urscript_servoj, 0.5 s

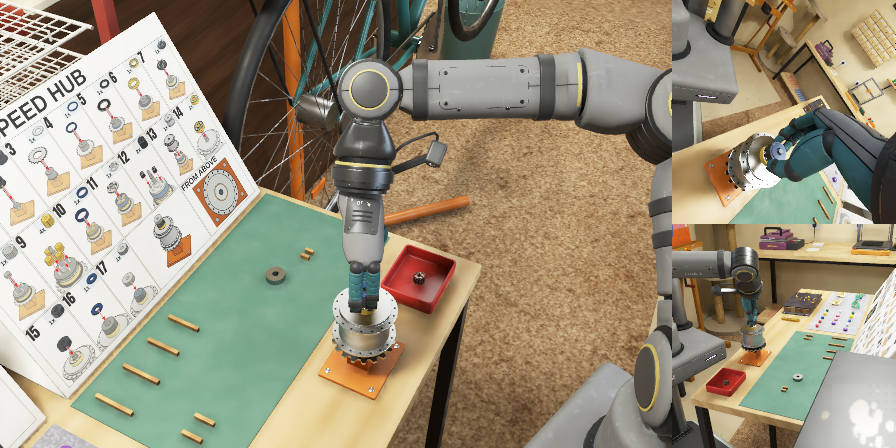R joints -128 -50 -89 97 -13 84 -87, 375 139 125, 0 0 -100, -62 78 0, 19, tips 12 23 104, 20 55 105, 5 54 105. Torso joints 440. Camera 14 538 722, 53 -51 -68, -69 -72 1
servoj([-2.2372, -0.8664, -1.5454, 1.6878, -0.2247, 1.4647, -1.5258])
rq_move(195)
set_thumb([0.012, 0.023, 0.104])
set_index([0.020, 0.055, 0.105])
set_middle([0.005, 0.054, 0.105])
set_torso([0.440])

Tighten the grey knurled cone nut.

servoj([-1.3023, -0.4918, -0.9190, 2.2247, -0.0664, 0.6682, -0.5625])
rq_move(245)
set_thumb([0.016, 0.045, 0.097])
set_index([0.019, 0.043, 0.102])
set_middle([0.005, 0.045, 0.102])
